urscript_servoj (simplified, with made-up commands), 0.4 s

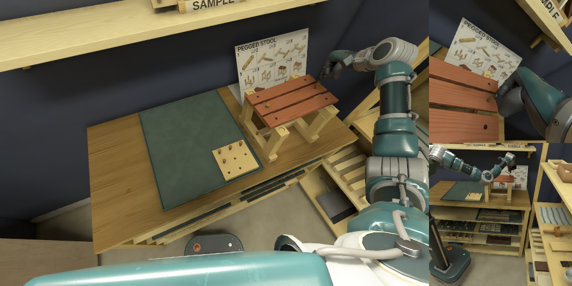R joints 39 48 -4 70 58 -66 -19, 652 -467 1142, 19 5 -98, 98 10 19, 0, tips 26 46 81, 17 50 125, 6 44 74, -10 40 66, -22 39 60. Torso joints 879. Base. Head -4 59. Camera 121 -11 1584, 51 -3 -86, -7 -100 0
servoj([0.6786, 0.8293, -0.0687, 1.2148, 1.0161, -1.1545, -0.3303])
rq_move(255)
set_thumb([0.026, 0.046, 0.081])
set_index([0.017, 0.050, 0.125])
set_middle([0.006, 0.044, 0.074])
set_ring([-0.010, 0.040, 0.066])
set_little([-0.022, 0.039, 0.060])
set_torso([0.879])
set_base([0.000, 0.000, 0.0000])
set_head([-0.0714, 1.0289])

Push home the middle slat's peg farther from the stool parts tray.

servoj([0.5666, 0.8148, 0.0362, 1.2470, 1.1056, -1.0378, -0.3926])
set_thumb([0.024, 0.044, 0.080])
set_index([0.015, 0.049, 0.125])
set_middle([0.006, 0.044, 0.075])
set_base([0.000, 0.000, 0.0004])
